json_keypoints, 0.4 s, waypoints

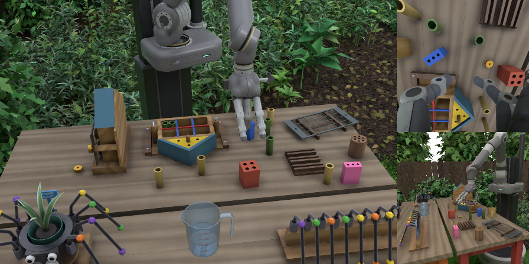R 536 41 124, 5 -2 -100, 96 -28 6, 45, tips 0 -35 176, 30 125 157, 0 33 178, -30 124 157. Base. Camera 1534 -568 863, -76 34 -56, 43 90 -4
{"arm": {"points": [529.9, 43.0, 244.3, 505.2, 49.8, 122.6, 567.5, 31.8, 126.3], "thumb": [0.0, -35.3, 175.8], "index": [30.3, 124.6, 156.9], "middle": [0.0, 32.9, 178.1], "ring": [-30.3, 124.1, 157.4]}, "base": [0.0, 0.0, 0.000]}

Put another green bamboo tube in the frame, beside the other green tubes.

{"arm": {"points": [592.3, 113.6, 228.7, 568.8, 119.8, 106.8, 631.4, 103.2, 111.2], "thumb": [0.0, -35.1, 175.7], "index": [30.3, 124.5, 157.0], "middle": [0.0, 32.7, 178.0], "ring": [-30.3, 124.4, 157.2]}}
